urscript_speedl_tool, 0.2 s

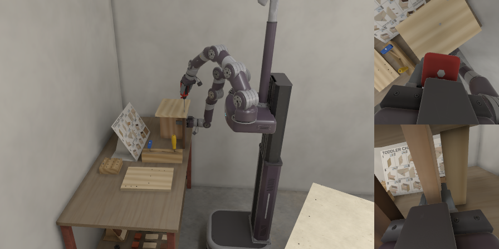R -74 999 2017, -99 0 10, 10 0 99, 22. L -15 709 1901, -27 91 32, 78 1 62, 46. Base. Camera 1908, 0 45 89, 100 0 0

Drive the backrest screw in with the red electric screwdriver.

speedl(in_tool([0.000, 0.000, 0.000, 0.00, 0.00, 0.00]), a=5) # right
rq_move(255) # right
speedl(in_tool([-0.001, 0.000, 0.004, 0.00, 0.00, 0.00]), a=5) # left
rq_move(158) # left
set_base([0.000, 0.000, 0.00])
